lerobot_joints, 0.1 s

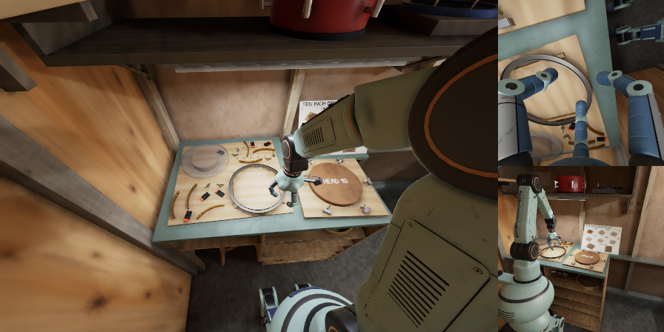R joints -7 10 126 -3 38 -125, 357 39 151, -1 -1 -100, -69 72 0, 57, tips 0 -44 147, 29 17 147, -29 17 147. Torso joints 281. Base. Head -5 50. Camera 49 203 707, 64 -6 -77, -9 -100 0
{"j1.pos": -6.6, "j2.pos": 9.6, "j3.pos": 125.6, "j4.pos": -2.5, "j5.pos": 38.1, "j6.pos": -125.2, "grip.pos": 40, "thumb_x.pos": 0.0, "thumb_y.pos": -44.1, "thumb_z.pos": 146.8, "index_x.pos": 28.5, "index_y.pos": 16.6, "index_z.pos": 146.9, "middle_x.pos": -28.5, "middle_y.pos": 16.6, "middle_z.pos": 146.9, "t1.pos": 281.2, "forward.pos": 0.0, "left.pos": 0.0, "turn_left.pos": 0.0, "pan.pos": -5.0, "tilt.pos": 50.0}

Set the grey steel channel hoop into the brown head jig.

{"j1.pos": -13.5, "j2.pos": 14.9, "j3.pos": 123.9, "j4.pos": -2.6, "j5.pos": 34.4, "j6.pos": -124.7, "grip.pos": 32, "thumb_x.pos": 0.0, "thumb_y.pos": -32.1, "thumb_z.pos": 146.8, "index_x.pos": 25.0, "index_y.pos": 14.4, "index_z.pos": 146.9, "middle_x.pos": -25.0, "middle_y.pos": 14.4, "middle_z.pos": 146.9, "t1.pos": 281.2, "forward.pos": -0.1, "left.pos": -0.1, "turn_left.pos": 0.0, "pan.pos": -4.9, "tilt.pos": 50.0}
